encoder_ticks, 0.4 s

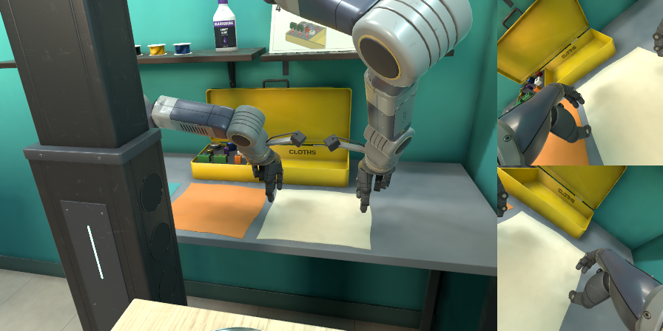R joints -52 -65 39 93 89 -13 -41, 245 -408 52, 1 7 -100, 100 1 1, 46, tips 15 17 124, 24 77 125, 6 78 125, -10 40 66, -22 39 60. L joints -50 24 -50 67 -20 -85 101, 245 -190 60, 1 -6 -100, -100 -1 -1, 45, tips 15 -17 124, 24 -77 125, 6 -77 125, -10 -40 66, -22 -39 59. Torso joints 661. Base. Camera -551 -370 480, 88 27 -39, 26 -96 -6
1455,1303,2497,3112,3065,1900,1583,46,15,17,124,24,77,125,6,78,125,-10,40,66,-22,39,60,1477,2319,1480,2810,1821,1076,3193,45,15,-17,124,24,-77,125,6,-77,125,-10,-40,66,-22,-39,59,661,0,0,2048

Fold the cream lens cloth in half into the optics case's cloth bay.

1454,1303,2496,3112,3061,1902,1588,46,15,16,124,24,78,125,6,78,125,-10,40,66,-21,39,60,1450,2336,1485,2772,1834,1091,3217,45,15,-17,124,24,-76,125,6,-77,125,-10,-40,65,-22,-40,59,661,0,0,2048
